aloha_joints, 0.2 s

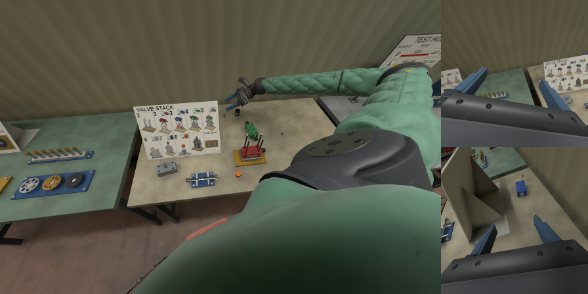R joints 38 84 -62 104 -39 33 -78, 687 -498 174, 47 70 -54, 83 -56 -1, 78. L joints 12 54 16 136 -107 63 -15, 636 370 528, 80 -52 -30, -60 -72 -34, 110. Torso joints 789. Base. Head -35 54. Camera 118 -44 738, 48 -34 -81, -57 -82 0
[0.212, 0.934, 0.288, 2.369, -1.860, 1.098, -0.262, 1.00, 0.665, 1.464, -1.076, 1.823, -0.681, 0.574, -1.356, 0.71, 0.789, 0.000, 0.000, 0.000, -0.612, 0.940]

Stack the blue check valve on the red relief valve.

[0.212, 0.934, 0.289, 2.369, -1.859, 1.098, -0.262, 1.00, 0.775, 1.354, -1.131, 1.757, -0.820, 0.567, -1.216, 0.71, 0.788, 0.000, 0.000, 0.000, -0.611, 0.940]
